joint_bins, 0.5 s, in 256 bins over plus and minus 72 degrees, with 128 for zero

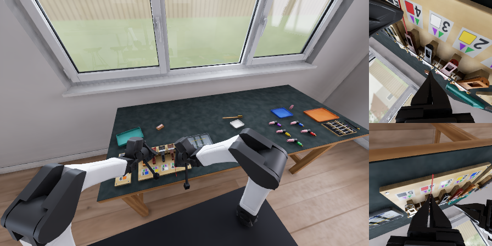R joints 31 10 136 -6 93 42, 382 -82 45, 58 29 -76, 7 91 41, 1. L joints 31 25 118 -15 89 52, 470 5 73, 67 -43 -61, -9 77 -63, 0. Camera 32 -25 710, 69 -22 -69, -30 -95 0

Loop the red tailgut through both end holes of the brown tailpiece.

126 131 124 128 127 126 3 128 128 128 128 128 128 0
